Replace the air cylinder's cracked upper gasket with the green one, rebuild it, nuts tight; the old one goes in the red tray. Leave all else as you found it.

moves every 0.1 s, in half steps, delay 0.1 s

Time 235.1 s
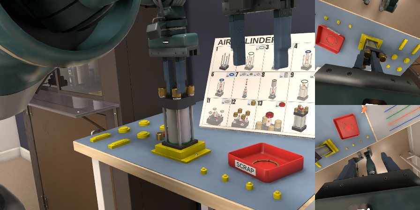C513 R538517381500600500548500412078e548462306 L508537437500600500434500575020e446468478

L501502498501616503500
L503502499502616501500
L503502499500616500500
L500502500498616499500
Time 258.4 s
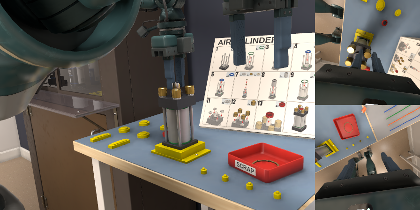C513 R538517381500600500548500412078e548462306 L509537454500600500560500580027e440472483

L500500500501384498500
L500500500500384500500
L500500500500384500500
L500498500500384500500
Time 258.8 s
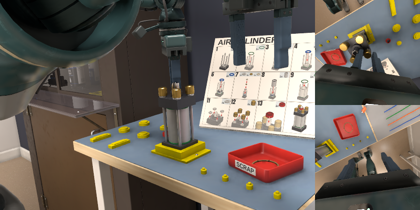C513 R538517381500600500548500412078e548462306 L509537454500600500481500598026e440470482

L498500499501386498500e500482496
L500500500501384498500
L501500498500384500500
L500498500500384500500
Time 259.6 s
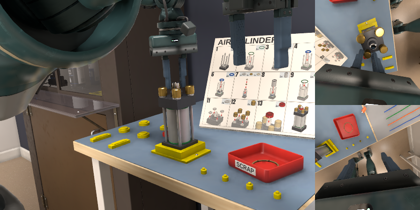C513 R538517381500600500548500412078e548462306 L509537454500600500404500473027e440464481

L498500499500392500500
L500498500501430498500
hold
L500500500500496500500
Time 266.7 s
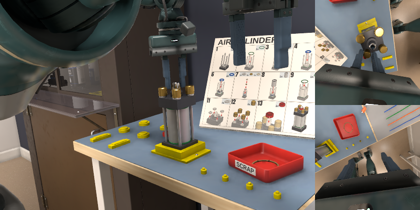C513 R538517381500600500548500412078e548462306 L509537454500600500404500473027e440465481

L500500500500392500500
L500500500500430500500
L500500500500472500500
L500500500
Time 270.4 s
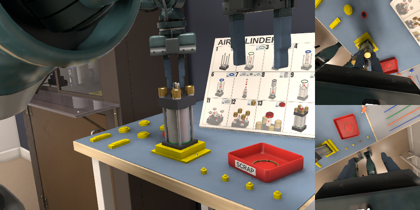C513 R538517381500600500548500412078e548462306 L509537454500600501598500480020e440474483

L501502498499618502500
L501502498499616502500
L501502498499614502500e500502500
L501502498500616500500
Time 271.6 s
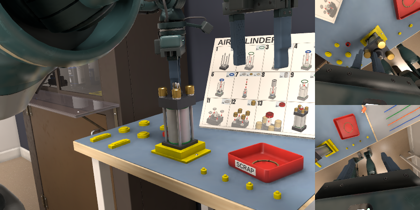C513 R538517381500600500548500412078e548462306 L509537454500600500480500402027e440477484

L500500500500394500500e498488499
L500500500498392499500
L501498498501392498500
L500498500500392500500
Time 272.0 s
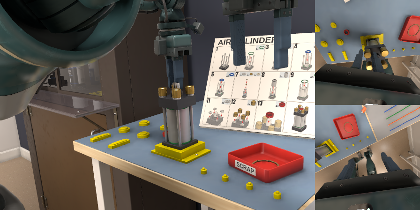C513 R538517381500600500548500412078e548462306 L509537454500600500546500411027e440476483

L500500500500392500500
L499500502500392500500
L500500500501392498500
L500500500501392498500
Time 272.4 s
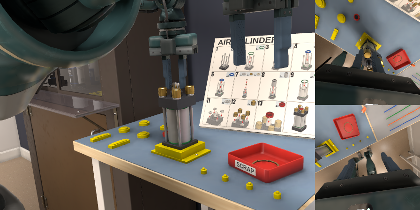C513 R538517381500600500548500412078e548462306 L509537454500600500595500469027e440475483

L500500500500390500500e498488499
L500500500500392500500
L500500500501392498500
L500500500501392498500
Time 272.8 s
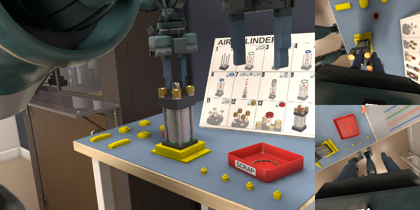C513 R538517381500600500548500412078e548462306 L509537454500600500590500544027e440473483

L500498500500392500500
L500500500498392499500e499486497
L500500500500392500500
L500500500501392498500
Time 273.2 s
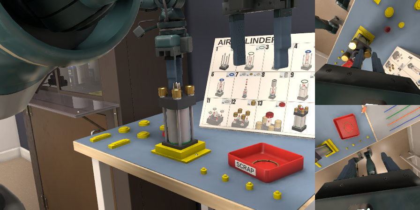C513 R538517381500600500548500412078e548462306 L509537454500600500533500594026e440471483

L500500500500392500500
L498500499500392500500
L500498500500392500500
L501500498501392498500
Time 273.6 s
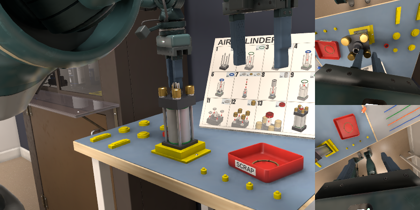C513 R538517381500600500548500412078e548462306 L509537454500600500458500591026e440469482

L500500500500392500500e502482495
L500500500500392500500
L500498500500392500500
L500500500500398500500
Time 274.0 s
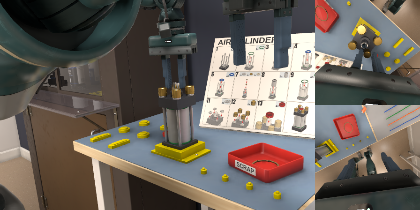C513 R538517381500600500548500412078e548462306 L509537454500600500407500536027e440466481

L500500500500434500500
hold
hold
L500500500500500500474
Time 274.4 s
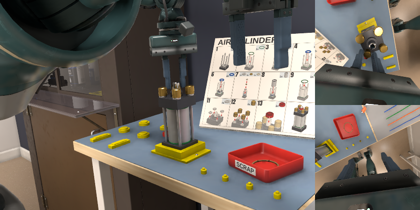C513 R538517381500600500548500412078e548462306 L509537454500600500401500488027e440465481

hold
hold
hold
hold
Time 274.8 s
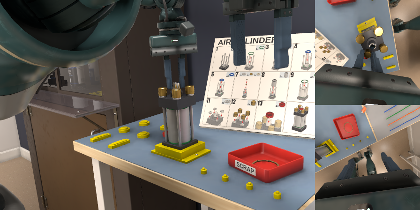C513 R538517381500600500548500412078e548462306 L509537454500600500401500488020e440465481

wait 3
L498500499500544500500
L498500499500588500500
L500500500500610500500
L500500500500612500500
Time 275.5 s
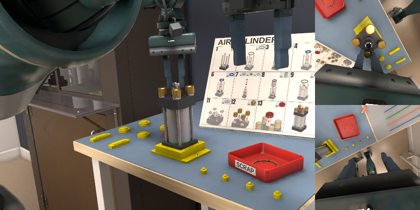C513 R538517381500600500548500412078e548462306 L509537454500600500404500527020e440466481

L500500500500612500500
L500500500500610500500
L500500500500610500500
L500500500502612501500e503502499
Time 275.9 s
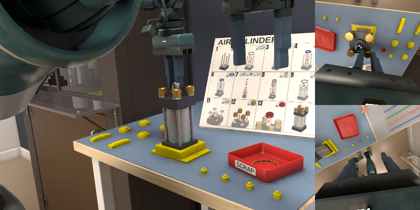C513 R538517381500600500548500412078e548462306 L509537454500600500452500588020e440469482

L500500500502612501500
L501500498500612500500
L501500498499610502500
L501500498499612502500
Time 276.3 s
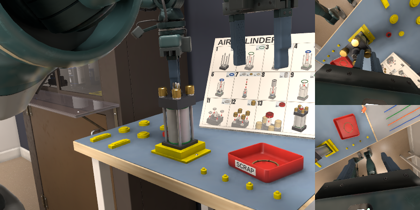C513 R538517381500600500548500412078e548462306 L509537454500600500529500596020e440471483

L501500498500612500500
L501500498500612500500
L501500498500612500500
L499500497499612502500
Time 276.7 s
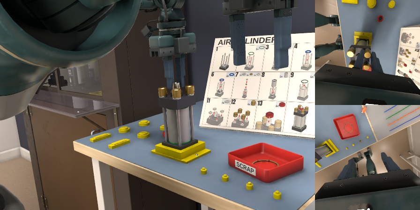C513 R538517381500600500548500412078e548462306 L509537454500600500589499546021e440473483

L498500499499612502500e500502500
L500502500499614502500
L500502500500614500500
L500502500500612500500
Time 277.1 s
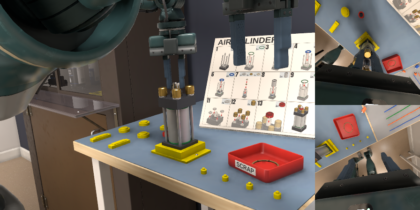C513 R538517381500600500548500412078e548462306 L509537454500600500595500469021e440474483

L500500500500612500500
L500500500500614500500
L502500501500614500500
L500500500500606500500
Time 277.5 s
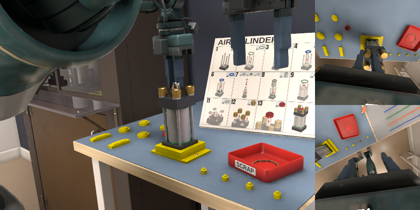C513 R538517381500600500548500412078e548462306 L509537454501600500545500410021e439476484

L501500498502568501500
L501500498502528501500
L501500498500506500500
hold
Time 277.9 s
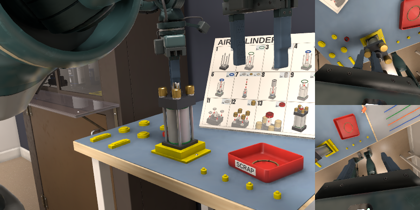C513 R538517381500600500548500412078e548462306 L509537454500600501506501400020e440477484

L501500498500502500510
L501500498500502500506
hold
hold
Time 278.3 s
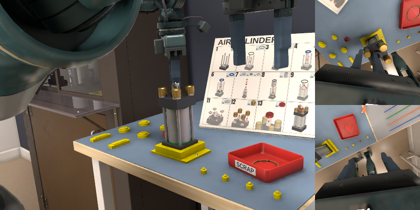C513 R538517381500600500548500412078e548462306 L509537454500600501505501400026e440477484

L500500500498494499500
L500492500498468499500e498486499
L500480500500440500500e501482498
L500468500500414500500e502476496
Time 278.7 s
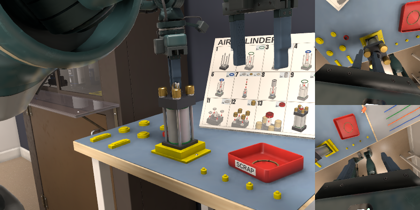C513 R538517381500600500548500412078e548462306 L509536454500600500520500402026e439477484

L501464498500400500500
L502464496500392500500
L500468496498390499500
L498478490498390499500
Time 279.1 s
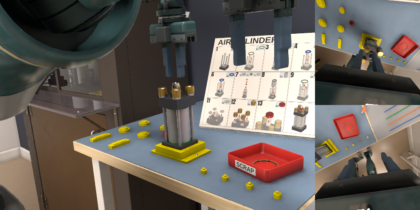C513 R538517381500600500548500412078e548462306 L509529453500600500579500439026e440472483

L499486482500392500500
L499494473500392500500e508478491
L499498471500392500500
L498498471501390498500
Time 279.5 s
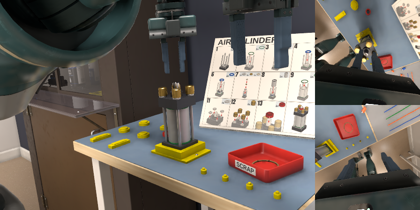C513 R538517381500600500548500412078e548462306 L509526449500600500599500512026e440468482

L498500469500392500500
L498500469500392500500
L500500470500390500500e510480487
L498500469501390498500e508476486
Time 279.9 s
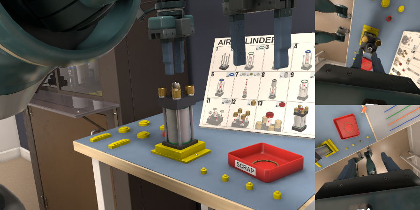C513 R538517381500600500548500412078e548462306 L508526443500600500563500578026e442465480

L499500471501392498500e508478486
L499508478498392499500e507482488
L500516485498390499500
L501524494500390500500
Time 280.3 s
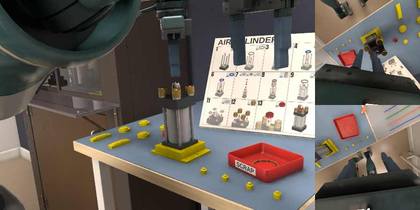C513 R538517381500600500548500412078e548462306 L508527438500600500489500599026e444460477

L501526498500392500500
L500528500500392500500
L500530500500394500500
L500526500500402500500
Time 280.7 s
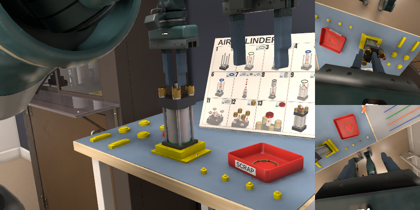C513 R538517381500600500548500412078e548462306 L508533437500600500423500563026e445459475

L500522500501418498500
L500512500501452498500
L500504500500482500474
L500500500
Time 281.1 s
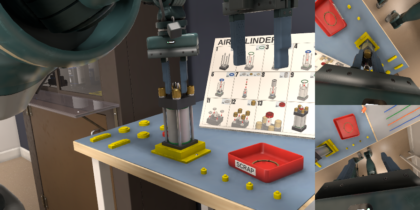C513 R538517381500600500548500412078e548462306 L508537437500600500402500521026e446459475

hold
hold
hold
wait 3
L500500500500544500500
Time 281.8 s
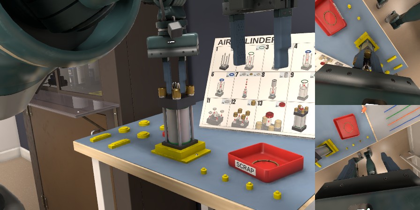C513 R538517381500600500548500412078e548462306 L508537437500600500402500520020e446459474

L500500500500590500500e500510504
L502500501500612500500
L502500501500614500500
L502500501500614500500
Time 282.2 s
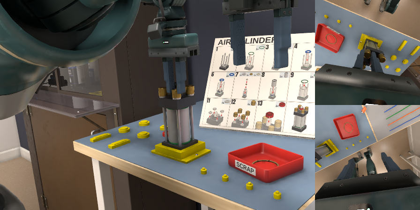C513 R538517381500600500548500412078e548462306 L508537437500600500431500573020e446461475

L502500501500612500500
L503500499500612500500
L503502499500612500500
L503502499500614500500
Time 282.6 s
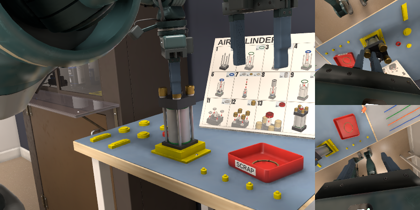C513 R538517381500600500548500412078e548462306 L508537437500600500505500600020e446465477

L503502499500614500500e502508501
L503502499500614500500
L501502498500614500500
L501502498500614500500
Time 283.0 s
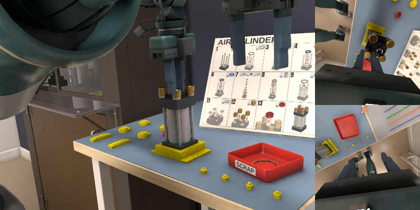C513 R538517381500600500548500412078e548462306 L508537437500600500575500566021e446467478

L500502500500614500500
L500502500499616502500
L500502500502616501500
L502502501502614501500
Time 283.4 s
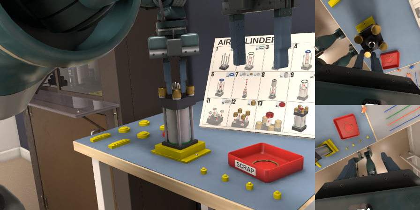C513 R538517381500600500548500412078e548462306 L508537437500600500600500491021e446471479

L502500501500614500500
L502500501500614500500e499506502
L503500499500616500500
L503500499500616500500
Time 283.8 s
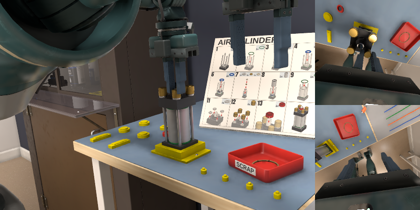C513 R538517381500600500548500412078e548462306 L508537437500600500563500422021e446473479

L503500499499608502500
L501500498500570500500
hold
hold
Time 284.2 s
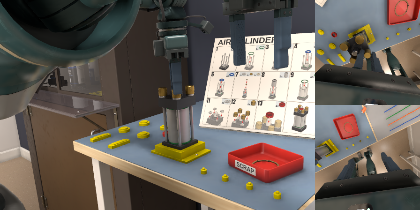C513 R538517381500600500548500412078e548462306 L508537438500600500506500400021e446475480

hold
L501500498499520502500
L501500498499536502500
L501500498500528500500
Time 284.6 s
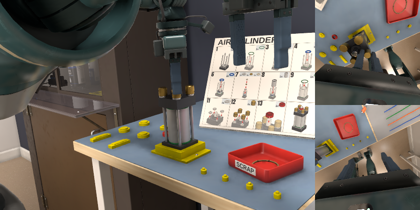C513 R538517381500600500548500412078e548462306 L508537438500600500497500400021e446475480

hold
hold
L499500497500502500510
L499500497500502500506
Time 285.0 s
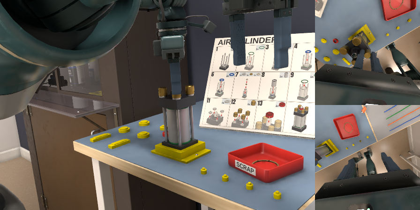C513 R538517381500600500548500412078e548462306 L508537437500600500489500401022e446475480

L500500500500496500500
L501492503500470500500
L500482500500438500500e499480497
L500472500500414500500
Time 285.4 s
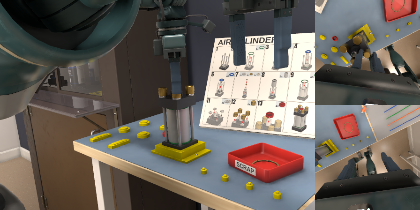C513 R538517381500600500548500412078e548462306 L508536437500600500502500400026e446475479

L500468500500400500500
L499468502500394500500
L500468500499392497500
L497476503501392498500e492472499
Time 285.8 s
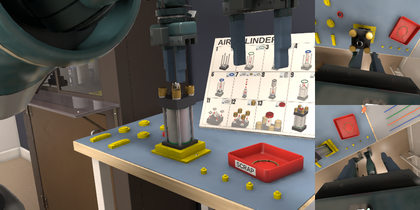C513 R538517381500600500548500412078e548462306 L508530437500600500567500426026e446470479

L493482506500392500500e489472500
L489492510500392500500e486478503
L487498514498392499500e482482505
L486500516498392499500e482484507
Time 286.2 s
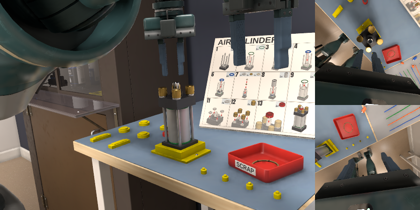C513 R538517381500600500548500412078e548462306 L507526438500600500599500484026e443464479

L486498516500392500500
L485500515500392500500
L485500513500392500500
L485500513500392500500
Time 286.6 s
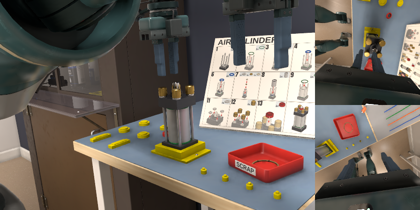C513 R538517381500600500548500412078e548462306 L504526442500600500576500566026e440461480

L485500513500392500500e482478501
L487500514501392498500
L489502515500392500500
L492512509500392500500
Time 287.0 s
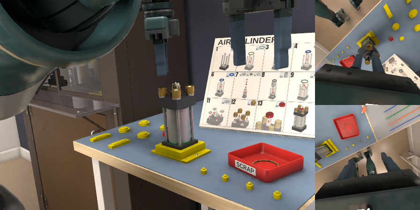C513 R538517381500600500548500412078e548462306 L501526445500600500508500600026e436457481

L496520505500392500500
L498524499500392500500e504486491
L501526498500392500500e507484488
L501526498500392500500e509486489
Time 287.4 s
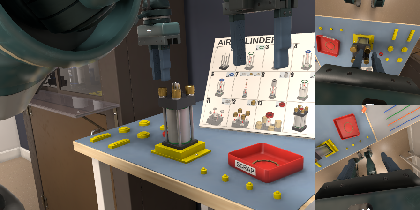C513 R538517381500600500548500412078e548462306 L500531446500600500436500577026e435455480

L502526501500394500500
L500524500501404498500
L500520500501420498500
L500512500500452500500
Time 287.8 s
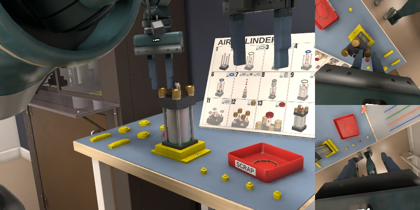C513 R538517381500600500548500412078e548462306 L500536446500600500401500516026e437453478

L500504500500480500474
hold
hold
hold
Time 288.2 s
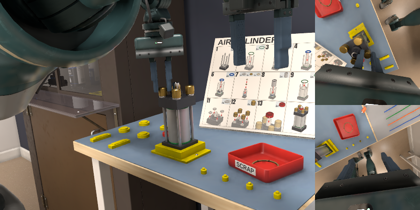C513 R538517381500600500548500412078e548462306 L500537446500600500400500501020e438452477

hold
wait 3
L500500500500544500500
L500500500500586500500
L500500500499606502500
